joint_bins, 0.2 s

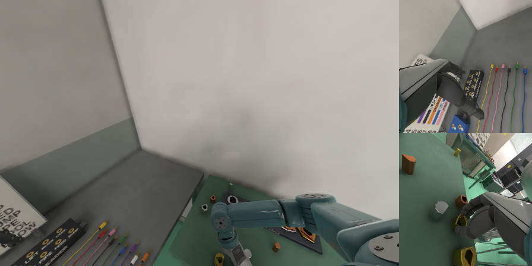R joints 33 44 -73 106 73 -98 -126, 200 -234 29, 0 0 -100, -100 -10 0, 30, tips 16 24 124, 24 69 125, 6 69 125. L joints 110 82 -122 129 51 -55 61, 409 341 257, 0 0 -100, -100 0 0, 96, tips 15 12 123, 21 -106 124, 4 -106 125. Torso joints 468. Base. Head -25 30. Camera 108 -38 690, 79 -37 -50, -42 -91 0

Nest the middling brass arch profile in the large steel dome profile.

128 128 128 128 128 128 128 39 127 129 128 128 127 129 128 127 128 128 128 128 128 128 128 128 255 128 128 128 128 128 128 128 128 128 128 128 128 128 128 128
